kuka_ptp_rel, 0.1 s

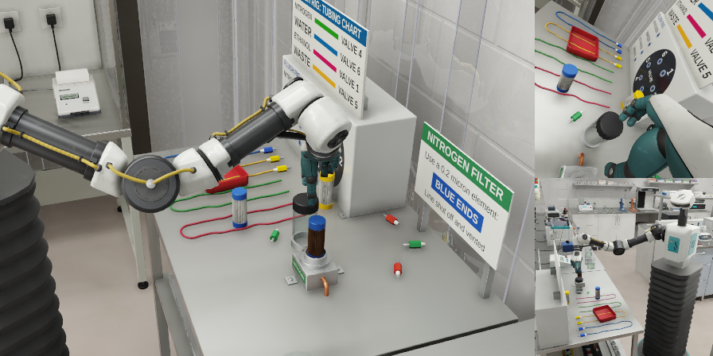R joints 44 45 65 66 -94 -53, 524 -500 167, 0 0 -100, 74 67 0, 63, tips 15 8 125, 24 86 126, 6 86 126, -10 41 63, -21 39 57. Torso joints 447. Base. Camera -371 -1217 865, 63 59 -51, 68 -73 0

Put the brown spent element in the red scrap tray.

PTP_REL {A1 0.56, A2 1.78, A3 -2.12, A4 1.54, A5 -1.39, A6 -3.31}
GRIP(62.7)
SET_ring({ring_x 0.0, ring_y -0.2, ring_z 0.9})
